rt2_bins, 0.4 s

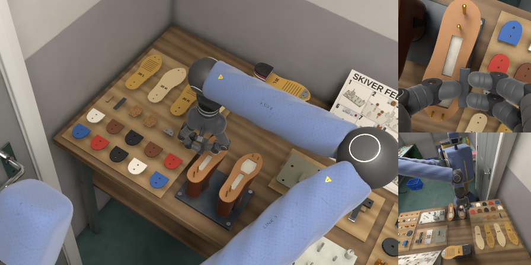R 675 -196 152, 1 0 -100, 4 100 0, 7, tips 0 -16 159, 15 14 160, -15 14 160. Base. Camera -167 -329 1384, 58 10 -81, 28 -96 8

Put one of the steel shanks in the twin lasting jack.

0 105 119 123 129 128 88 255 128 128 128 128 128 128 128 128 128 128 128 128
